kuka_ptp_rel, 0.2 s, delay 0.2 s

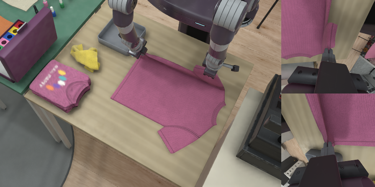R joints -4 59 31 106 13 10 -99, 223 -168 48, -42 1 -91, 91 0 -42, 3. L joints 1 36 39 121 -9 2 -81, 205 193 126, -31 0 -95, -95 -2 31, 3. Torso joints 848. Base. Camera 1016 298 1300, -41 -25 -88, -51 86 0

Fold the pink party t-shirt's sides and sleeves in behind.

R: PTP_REL {A1 0.17, A2 1.78, A3 -2.22, A4 -2.28, A5 -2.66, A6 5.20, A7 2.52}
R: GRIP(0.0)
L: PTP_REL {A1 -0.02, A2 3.10, A3 -3.28, A4 -5.13, A5 0.28, A6 7.77, A7 -0.17}
L: GRIP(0.0)
